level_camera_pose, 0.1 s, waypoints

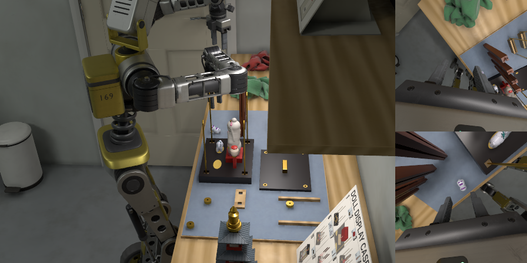R 9 1029 1818, 1 100 -2, -60 0 -80, 42. L 38 882 2063, 0 100 0, 57 0 -82, 57. Base. Camera 1186, -3 54 84, 100 6 0
R502757705501600498440500420042 L510720766500600500557500418057 B500500500

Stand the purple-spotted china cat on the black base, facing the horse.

R502774705500600500457500410042 L510721766500600500556500417057
